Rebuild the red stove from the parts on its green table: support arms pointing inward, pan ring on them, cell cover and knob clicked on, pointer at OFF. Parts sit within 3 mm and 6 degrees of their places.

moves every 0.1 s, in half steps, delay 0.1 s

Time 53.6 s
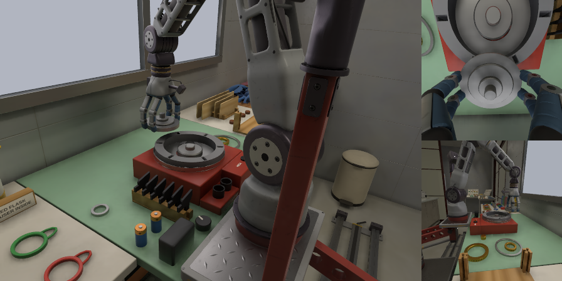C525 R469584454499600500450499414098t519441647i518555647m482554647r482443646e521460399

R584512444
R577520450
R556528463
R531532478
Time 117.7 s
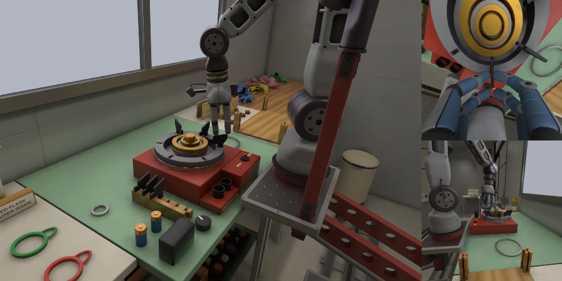C525 R512578438515599505492497600005t518489646i518510645m482510646r482490646e575456435

R432486432499444498500m500502501r500498501
R426508426498442499500i500502501
R426522424498442499500t500499500
R426530426498440499500
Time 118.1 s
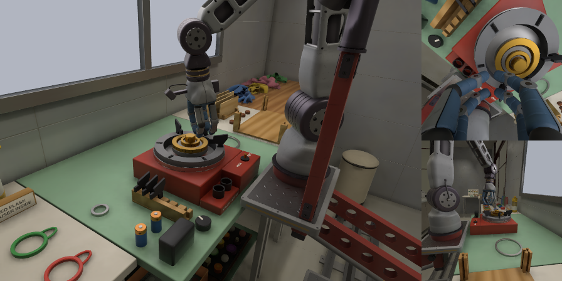C525 R499578425514599510456498590007t518489646i518512646m482512647r482488646e565456433

R427540428498440499500
R433550434498442499500t500499501
R447560447498446499500
R462562461498454501500
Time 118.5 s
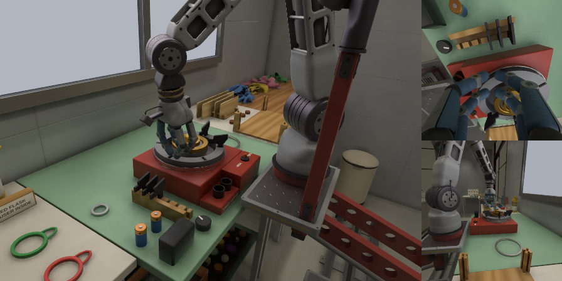C525 R483587410511598514421500562009t518487646i518512646m482512647r482488647e545461425

R479540479498474501500
R494514493
hold
R501500502500500500500
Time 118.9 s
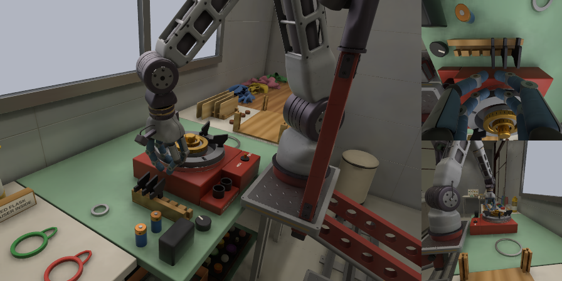C525 R480594406508599515412500548009t518487647i518512646m482512647r482488647e536465420

hold
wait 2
R488506481
R474516462500502500500
R475528464
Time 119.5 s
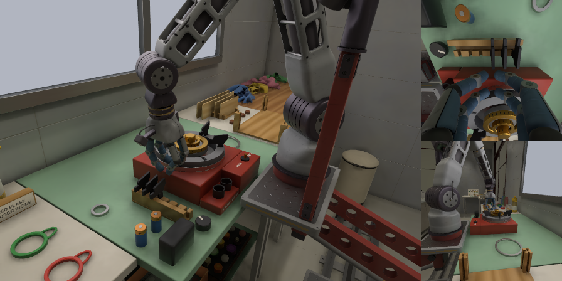C525 R478595404508598515412500548009t518487647i518512646m482512647r482488647e533467418

R484534475
R492534488
R497530497
R500518500
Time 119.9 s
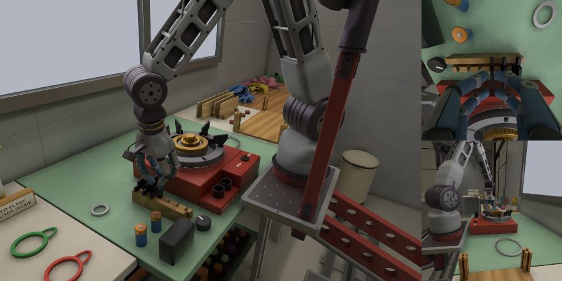C525 R475602399509598515412500548009t518487647i518512646m482512647r482488647e527470414

hold
hold
hold
Rt500504500i500497500m500496500r500503500
Rt500506500i500496500m500495500r500505500
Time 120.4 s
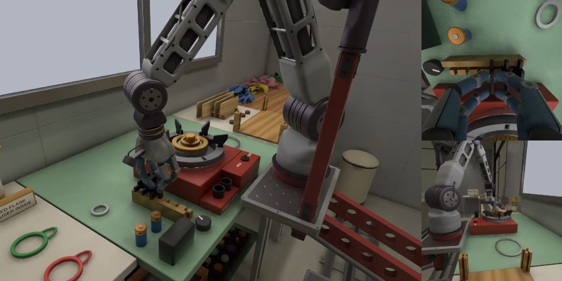C525 R475604399509598515412500548008t518488647i518512646m482512647r482488647e527471414

Rt500506500i500496500m500495500
Rt500501500i500498500m500499500r500501500
Rt500506497i500491496m500490496r500509496
Rt500513493i500482491m500481490r500518491
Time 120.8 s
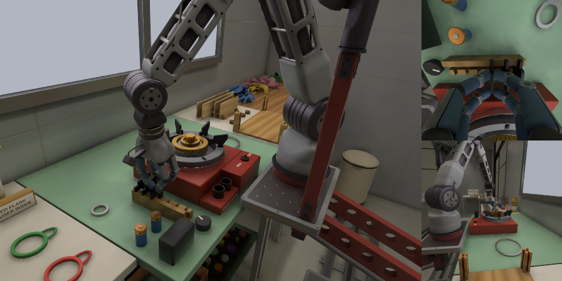C525 R475604399509598515412500548003t518491647i518510647m482510647r482490647e527470414

Rt500518490i500476486m500475485r500525486
Ri500477488m500476487r500524487
R500492500t500516492
R500478500
